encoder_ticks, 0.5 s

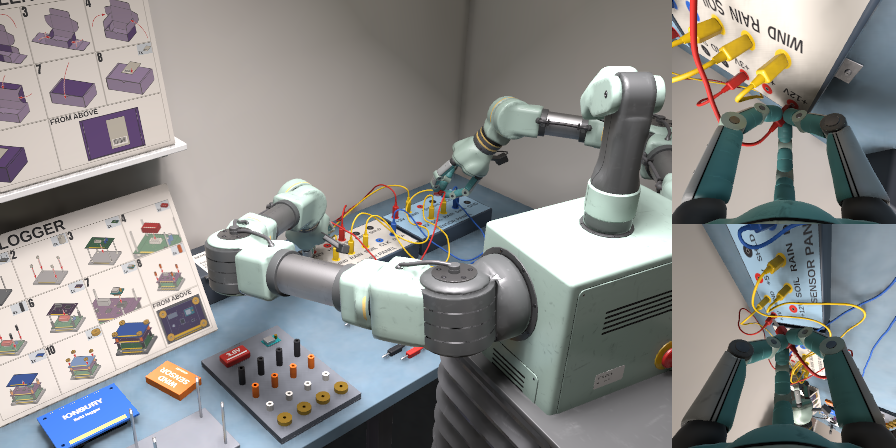R joints 88 41 -87 86 100 -67 -86, 668 -184 145, 47 33 -82, -81 53 -25, 2, tips 0 -3 144, 11 5 146, -11 4 146. L joints 81 35 -91 85 78 -52 40, 691 129 72, 57 -34 -75, -63 41 -66, 5, tips 0 8 144, 11 -5 144, -11 -5 144. Torso joints 367. Base. Camera -603 701 910, 78 -38 -49, -44 -90 0
3054,2517,1056,3026,3189,1283,1069,2,0,-3,144,11,5,146,-11,4,146,2967,2446,1011,3012,2935,1460,2507,5,0,8,144,11,-5,144,-11,-5,144,367,0,0,2048

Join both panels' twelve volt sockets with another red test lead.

3067,2475,1044,2885,3376,1303,1532,0,0,5,139,-7,-2,136,5,-3,137,2964,2444,1010,3007,2935,1461,2504,0,0,7,144,-8,-1,134,8,0,134,368,0,0,2048
